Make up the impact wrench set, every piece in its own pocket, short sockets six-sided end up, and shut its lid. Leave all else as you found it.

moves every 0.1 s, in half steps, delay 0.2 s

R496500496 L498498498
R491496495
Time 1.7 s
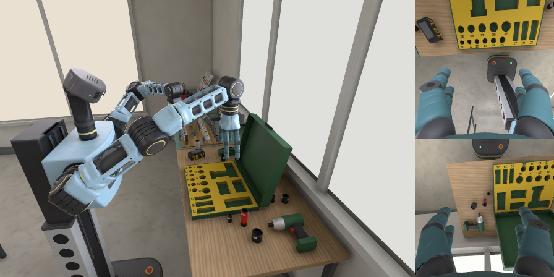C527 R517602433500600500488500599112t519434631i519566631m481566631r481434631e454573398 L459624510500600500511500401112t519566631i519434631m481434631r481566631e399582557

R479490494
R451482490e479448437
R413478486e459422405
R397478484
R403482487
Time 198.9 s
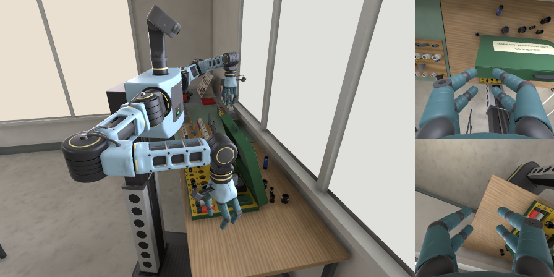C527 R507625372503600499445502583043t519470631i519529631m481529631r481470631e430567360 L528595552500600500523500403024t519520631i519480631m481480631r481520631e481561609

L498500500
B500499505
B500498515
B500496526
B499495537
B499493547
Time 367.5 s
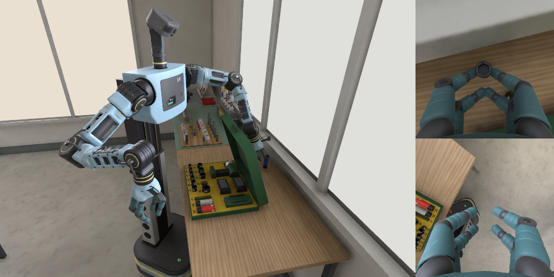C527 R450638388500600500430500429024t518480631i519521631m481520631r481480631e383600423 L581682546543590496492500400018t519516631i519481631m481496627r481506627e536576596

L463452578475444511500
L456462602466428514500
L453470613464418518500
L449476615462412518500
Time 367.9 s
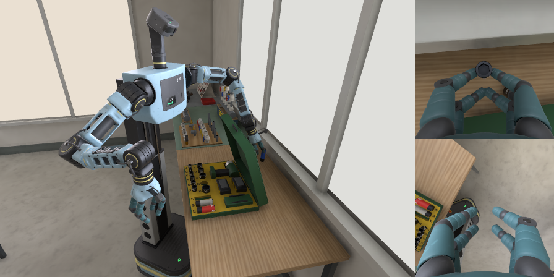C527 R449638388500600500430500429024t518480631i519521631m481520631r481480631e383600423 L576675556540592496515489402018t519516631i519481631m481496627r481506627e530572609

L445480610463410520500
L439484598465408522500
L432486583467408524500
L424490566471408527500
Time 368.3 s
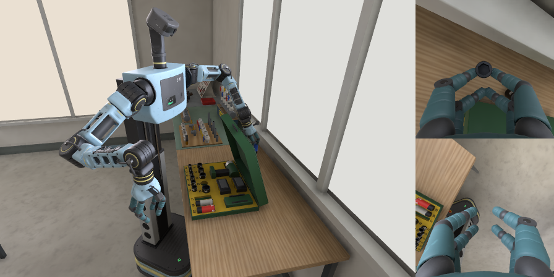C527 R449638388500600500430500429024t518480631i519521631m481520631r481480631e383600423 L568672572533594494559475423018t519516631i519481631m481496627r481506627e518570624

L418494551473408529500
L411498538474408531500
L405500525476408532500
L398502513480406534500
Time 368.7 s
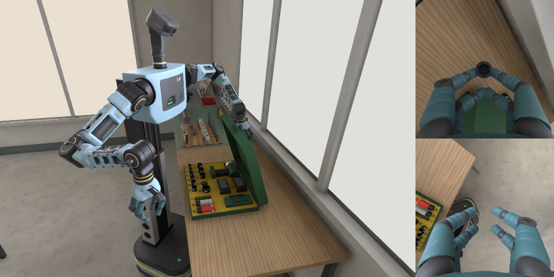C527 R450638388500600500429500429024t518480631i519521631m481520631r481480631e384600423 L556671581522597493590477463018t519516631i519481631m481496627r481506627e508569632

L393504502484406534500
L390506493486406537500
L389508487490408539500
L391510484493408540500
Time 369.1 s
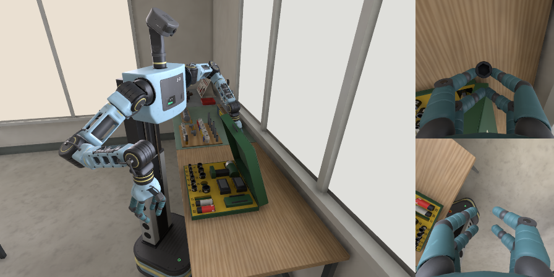C527 R450638388500600500429500429024t518480631i519521631m481520631r481480631e384600423 L541671582509599491599492512018t519516631i519481631m481496627r481506627e502568636

L395512482497408540500
L403512485501408540500
L413512488505408541500
L430512492509410541500
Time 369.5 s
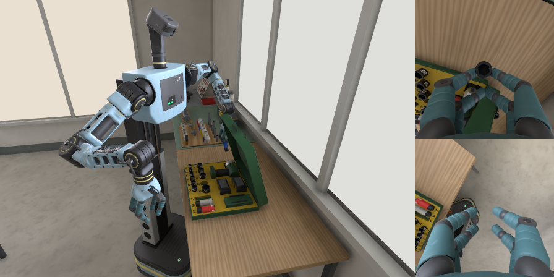C527 R449638388500600500430500429024t518480631i519521631m481520631r481480631e384600423 L525673580494599488582511557018t519516631i519481631m481496627r481506627e501568636

L448514498513410542500
L477514507517412542500
L504516515524414541500
L541518527529418542500
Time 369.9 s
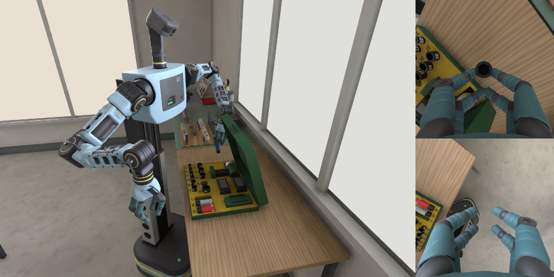C527 R449638388500600500430500429024t518480631i519521631m481520631r481480631e384600423 L515675579479597488543521588018t519516631i519481631m481496627r481506627e503569635

L569520534534422540500
L579520535532432534500
L571522530529444527500
L548528520520462516500
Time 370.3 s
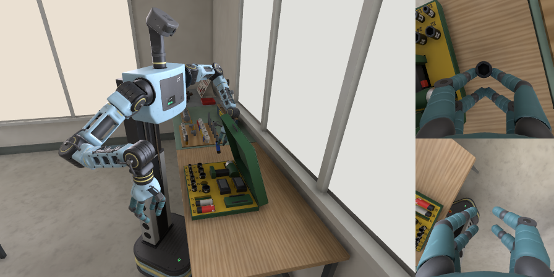C527 R449638388500600500430500429024t518480631i519521631m481520631r481480631e384600423 L523678584463592491499510600018t519516631i519482631m481496627r481506627e511571630

L527534511
L509528505506492503500
hold
hold
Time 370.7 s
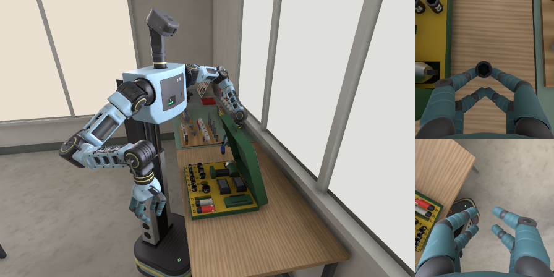C527 R450638388500600500430500429024t518480631i519521631m481520631r481480631e383600423 L529683586457590492482500598018t519516631i519482631m481496627r481506627e517575624

hold
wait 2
L502502500
L504506502
L506510503
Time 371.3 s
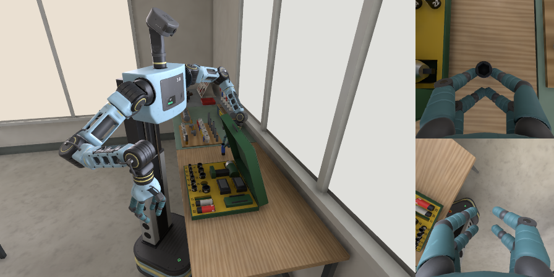C527 R450638388500600500430500429024t518480631i519521631m481520631r481480631e384600423 L529684586457590493482500598018t519516631i519482631m481496627r481506627e518575624

L506512503500500502500
L504512502
L502512500
L500508500
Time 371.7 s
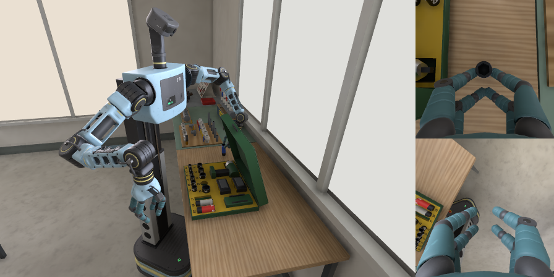C527 R450638388500600500430500429024t518480631i519521631m481520631r481480631e384600423 L530686587457590493482500598018t519516631i519481631m481496627r481506627e519576622

hold
L498502500
L498498500
hold
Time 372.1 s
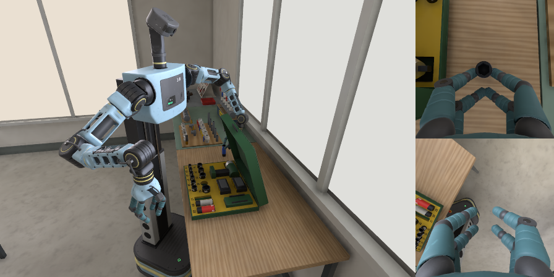C527 R449638388500600500430500429024t518480631i519521631m481520631r481480631e384600423 L530687587456590493482500598018t519516630i519481631m481496627r481506627e519577622

hold
Li501539476
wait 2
L498500502t500485494i500526488m500514491r500485491
Lt500497499i500505499m500503499r500497499
Lt500502500i500498500m500498500r500502500
Lt500504500i500496500m500497500r500504500
Lt500506500i500494500m500490501r500509501
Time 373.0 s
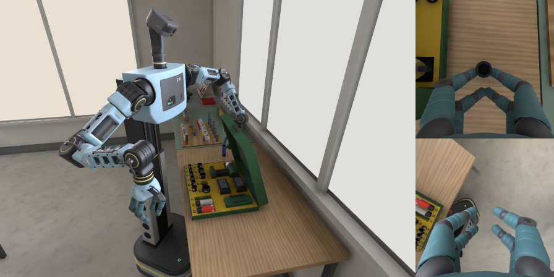C527 R449638388500600500430500429024t518480631i519521631m481520631r481480631e384600423 L530687587456590493482500598020t519517631i519480632m481495627r481507628e519577622

Lt500507500i500494499m500487502r500511502
Lt500504500i500499499m500487503r500511502
Lt500501500m500491502r500508502
Li500502500m500494502
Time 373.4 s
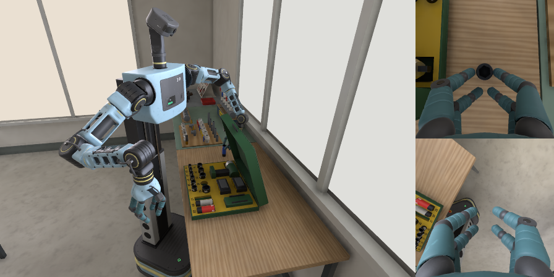C527 R450638388500600500430500429024t518480631i519521631m481520631r481480631e384600423 L530687587456590493482500598033t519524631i519475631m481485628r481516629e519577622

Lr500503501
Lr500502501
hold
hold
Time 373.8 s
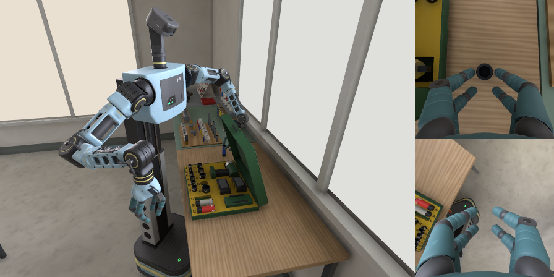C527 R450638388500600500430500429024t518480631i519521631m481520631r481480631e384600423 L530687587456590493482500598031t519524631i519476631m481478631r481523631e519577622

L498472502t500510500i500490500m500489500r500511500
L498446502t500522500i500478500m500477500r500522500
L494422501t500521500i500479500m500478500r500522500
L486414498500500498500i500485500
L455424491503502494500
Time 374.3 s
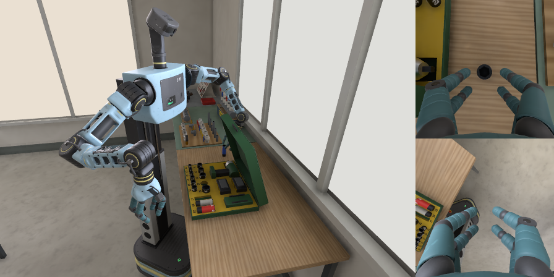C527 R450638388500600500430500429024t518480631i519521631m481520631r481480631e384600423 L530681587457590493482500598065t519542631i519460631m481461631r481540632e517574625

L419440483505502493500
L382460472505504489500
L359476466508504485500
L365488464506500483500
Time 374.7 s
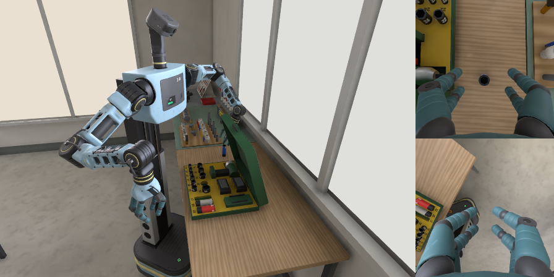C527 R450638388500600500430500429024t518480631i519521631m481520631r481480631e384600423 L521671585460592495483498599077t519546631i519454631m481454631r481546631e508570632

L391496467504492484500
L446502478500480486500
L503508490497468488500
L566512504493454491500
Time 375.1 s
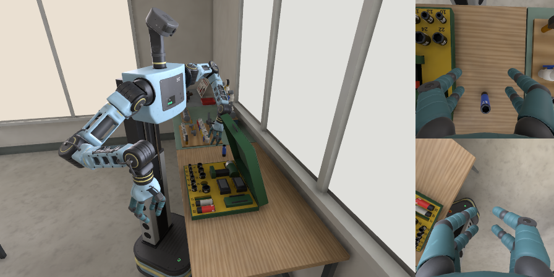C527 R449638388500600500429500429024t518480631i519521631m481520631r481480631e384600423 L504670580469595497481497598077t519546631i519454631m481454631r481546631e502568636

L615514513491444495500
L649514515486440496500
L666512511486442498500
L672510495486446500500
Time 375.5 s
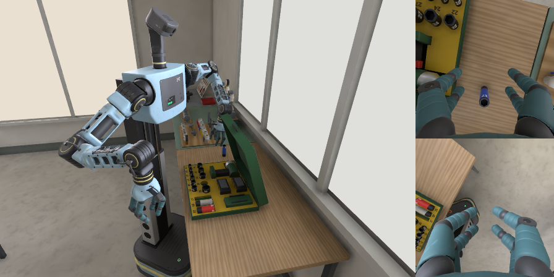C527 R449638388500600500430500429024t518480631i519521631m481520631r481480631e384600423 L516672580474596486456501590077t519546631i519454631m481454631r481546631e502568636

L670510475490452501500
L659508446492462501500e592524432
L646506418496472500500
L625502390502484498500
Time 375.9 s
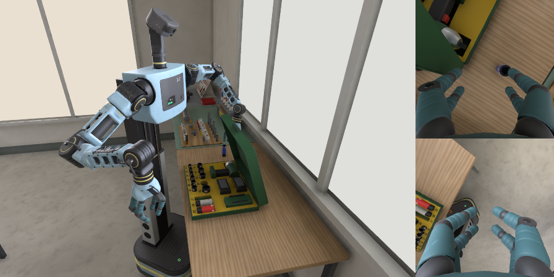C527 R450638388500600500430500429024t518480631i519521631m481520631r481480631e384600423 L542674578478594474434505575077t519546631i519454631m481454631r481546631e512571629

L606498367509494495500
L586498349511504493500
L573498339513510493500
L563504340513512493500e571524351
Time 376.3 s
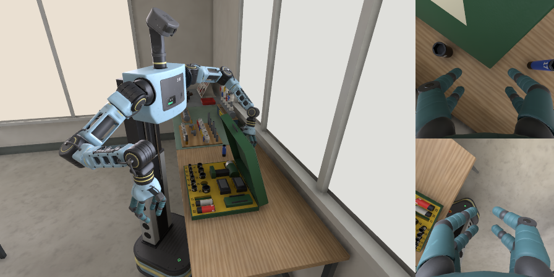C527 R450638388500600500430500429024t518480631i519521631m481520631r481480631e384600423 L560675560480595475430504571077t519546631i519454631m481454631r481546631e527575614

L553510349513512493500
L540522382511510495500
L525532418
L511548455504504496500
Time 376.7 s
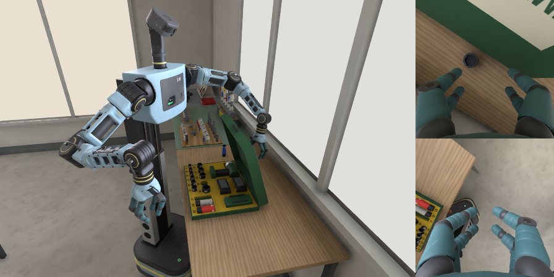C527 R450638388500600500430500429024t518480631i519521631m481520631r481480631e383600423 L570676538481596482434501575077t519546631i519454631m481454631r481546631e536579592

L504558480
L498550496
hold
hold
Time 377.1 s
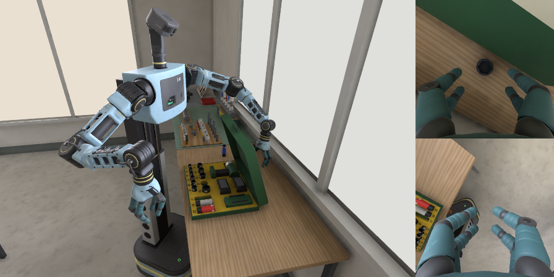C527 R449638388500600500430500429024t518480631i519521631m481520631r481480631e383600423 L572684532481597484435500576077t519546631i519454631m481454631r481546631e536585582

L498504502
hold
hold
L498514502t499494500i500505500m500506500r500494500
L496530504t499488500i500511500m500512500r500488500
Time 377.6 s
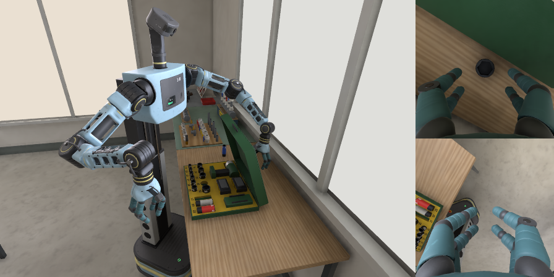C527 R449638388500600500430500429024t518480631i519521631m481520631r481480631e383600423 L572686532482597484435500576077t519546631i519454631m481454631r481546631e536586582

L494546501t500488500i500511500m500512500r500488500
L492552501t500488500i500511500m500512500r500488500
L494548499t500488500i500512500m500512500r500488500
L494538499t500488500i500512500m500512500r500488500
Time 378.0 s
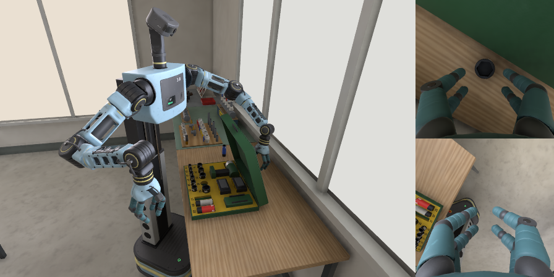C527 R449638388500600500430500429024t518480631i519521631m481520631r481480631e383600423 L571690532482597484435500576056t519535631i519463631m481464631r481536631e535590579

L496524502t500495500i500512500m500507500r500490500
Lt500501500i500501500m500505500r500494500
Lt500494498i500508497m500506498r500494498
Lt500484495i500523492m500520493r500481493
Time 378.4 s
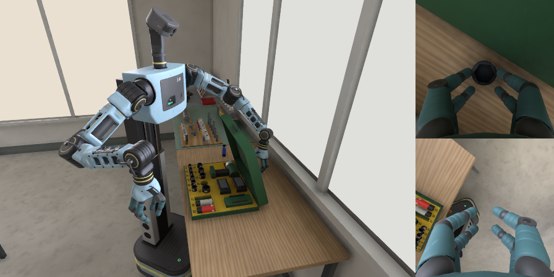C527 R449638388500600500430500429024t518480631i519521631m481520631r481480631e383600423 L571696532482597484435500576038t519526631i519472632m481476631r481524631e533594576

Lt500477492i500535486m500530486r500471486
Lt500477492i500536485m500526487r500474487
L500500502i500535486m500514493r500486493
Lt500480493i500531488m500508496r500492496
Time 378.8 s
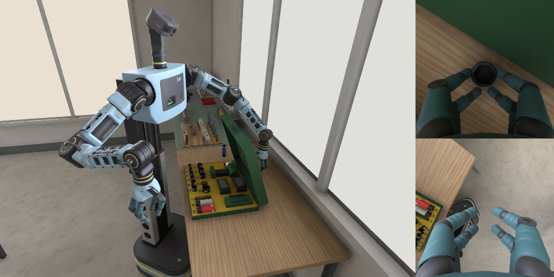C527 R449638388500600500430500429024t518480631i519521631m481520631r481480631e383600423 L571696532482597484435500576035t519524630i519473631m481494625r481506625e533594576

Lt500482495i500529490m500506498r500494498
Lt500483495i500526491m500504499r500496499
Lt500484496i500525492m500503499r500497499
Lt500485496i500523493m500502499r500498499
Lt500486497i500522494m500501500r500499500
Lt500487497i500521494m500500501r500501500
Li500520494m500499500
Lt500488497i500519495m500499500r500501500
L500496502t500486496i500522494m500502499r500498499
L502474504t500478492i500533487m500513493r500487493
L503446506t500473489i500540481m500519488r500481488e519456530
